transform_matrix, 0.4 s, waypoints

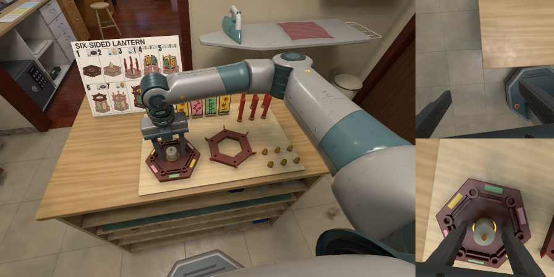R 516 12 49, 0 0 -100, 0 -100 0, 66. L 409 443 228, 0 0 -100, 0 -100 0, 128. Base. Head -14 50. Camera 129 -17 577, 62 -16 -77, -25 -97 0
right matrix: 1.000 0.000 -0.001 0.516 0.000 -1.000 -0.004 0.012 -0.001 0.004 -1.000 0.049; gripper: 0.066
left matrix: 1.000 0.001 -0.002 0.409 0.001 -1.000 -0.002 0.443 -0.002 0.002 -1.000 0.228; gripper: 0.128
base: 0.000 0.000 0.000
head: -0.249 0.879

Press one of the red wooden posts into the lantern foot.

right matrix: 1.000 0.000 0.001 0.516 0.000 -1.000 -0.004 0.011 0.001 0.004 -1.000 0.075
left matrix: 1.000 0.001 -0.001 0.409 0.001 -1.000 -0.001 0.443 -0.001 0.001 -1.000 0.228
